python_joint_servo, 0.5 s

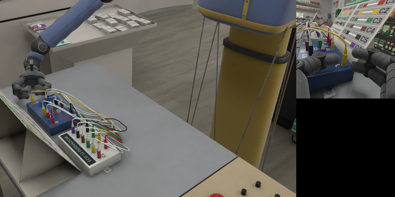R joints 23 55 -43 58 -21 64 122, 794 -531 74, 54 84 -3, 84 -54 6, 21, tips 0 -23 159, 15 21 160, -15 21 160. Torso joints 927. Base. Camera 1382 606 836, -64 -55 -54, -67 75 3
arm.servo_j([0.395, 0.960, -0.755, 1.019, -0.374, 1.116, 2.132])
arm.gripper.move(0.021)
arm.move_thumb(0.000, -0.023, 0.159)
arm.move_index(0.015, 0.021, 0.160)
arm.move_middle(-0.015, 0.021, 0.160)
torso.move(0.927)
base.move(0.000, 0.000, 0.000)

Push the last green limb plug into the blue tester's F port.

arm.servo_j([0.374, 1.051, -0.726, 1.155, -0.414, 0.991, 2.168])
arm.gripper.move(0.014)
arm.move_thumb(0.000, -0.019, 0.158)
arm.move_index(0.015, 0.019, 0.159)
arm.move_middle(-0.015, 0.019, 0.160)
base.move(0.000, 0.000, -0.001)
